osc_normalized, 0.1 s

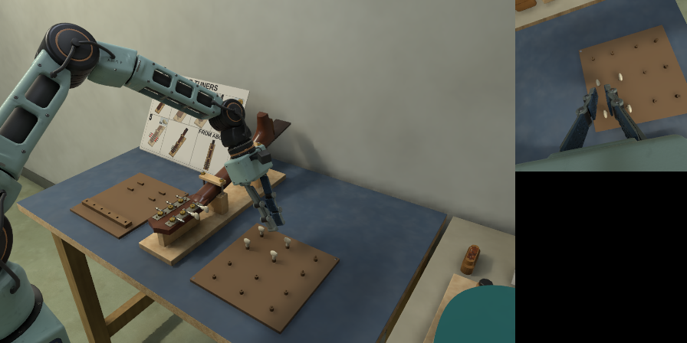R 610 -83 73, 5 -48 -88, -99 -10 0, 18. Base. Camera -5 -602 672, 64 59 -50, 67 -74 -2

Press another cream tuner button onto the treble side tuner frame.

[0.010, -0.036, -0.043, -0.058, -0.005, -0.003, 0.72, 0.000, 0.000, 0.000]
